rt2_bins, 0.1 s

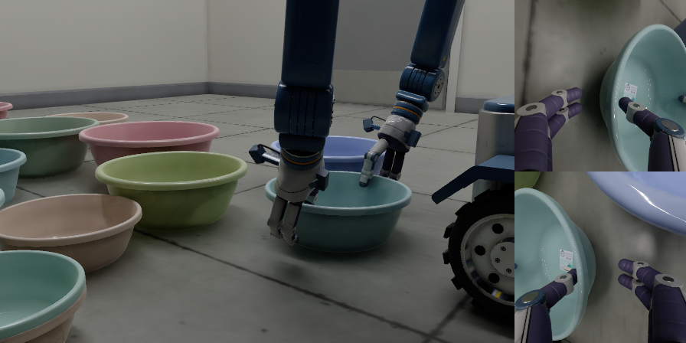R 525 -28 69, 19 46 -87, 2 -89 -46, 50, tips 0 -35 145, 12 33 146, -12 33 146. L 516 243 69, 34 -45 -82, 3 -87 49, 50, tips 0 34 145, 12 -33 146, -12 -33 147. Camera 70 878 330, 63 -75 -23, -77 -64 0

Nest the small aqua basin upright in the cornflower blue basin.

0 128 128 128 128 128 128 153 128 128 128 128 128 128 128 128 128 128 129 127 127 125 130 154 128 128 128 128 128 128 128 128 128
